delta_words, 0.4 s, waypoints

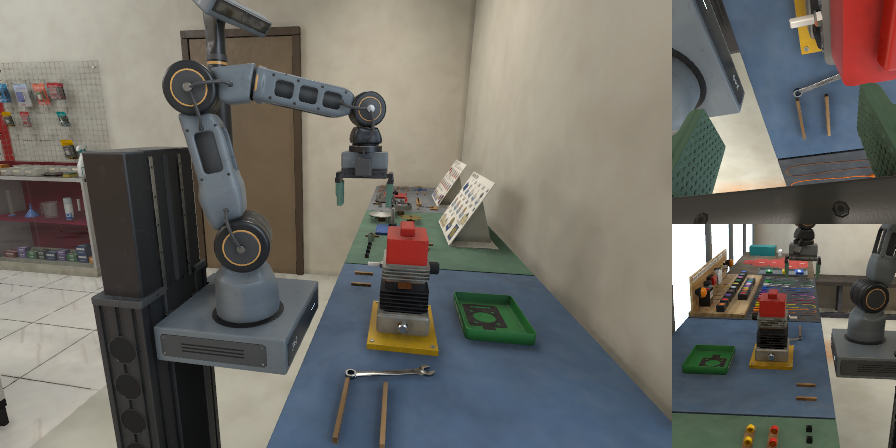R 63 147 789, 0 100 -1, 99 -1 -17, 94. Base. Camera 456, 0 25 97, 100 -1 0

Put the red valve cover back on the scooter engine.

done
